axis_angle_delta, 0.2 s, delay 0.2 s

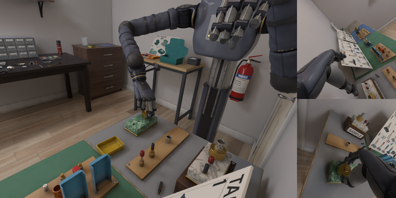R 492 -107 60, 0 0 -100, 37 93 0, 34, tips 14 22 124, 24 71 125, 6 71 125, -10 42 56, -22 42 51. L 610 165 387, 17 0 -99, -99 0 -17, 96, tips 15 12 123, 21 -106 124, 4 -106 125, -13 -107 122, -28 -104 102. Camera 940 249 404, -71 -56 -44, -64 76 7

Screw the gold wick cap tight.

right position: -0.1 0.1 -0.1; rotation: 0.01 0.01 -1.00 30.8; gripper: 1.9; thumb: 0.3 2.1 -0.5; index: -0.2 -1.1 -0.3; middle: 0.0 -0.9 -0.2; ring: 0.0 0.2 -0.1; little: 0.0 0.0 0.0
left position: 0.0 0.0 0.0
